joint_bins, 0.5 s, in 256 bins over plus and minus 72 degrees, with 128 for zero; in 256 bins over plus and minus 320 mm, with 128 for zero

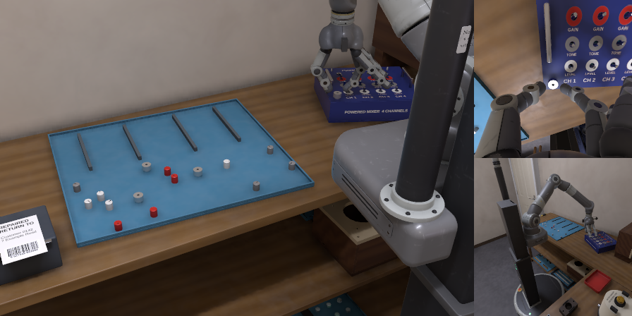R joints -21 47 -41 99 20 57 60, 615 -102 908, -1 -4 -100, -34 -94 5, 27, tips 0 -26 176, 30 125 157, 0 24 178, -30 124 158. Torso joints 786. Base. Camera -567 600 1549, 79 -28 -55, -33 -94 0

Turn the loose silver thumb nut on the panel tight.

133 129 132 128 133 126 124 45 128 128 128 128 128 128 128 128 128 128 128 128 128 128 128 128
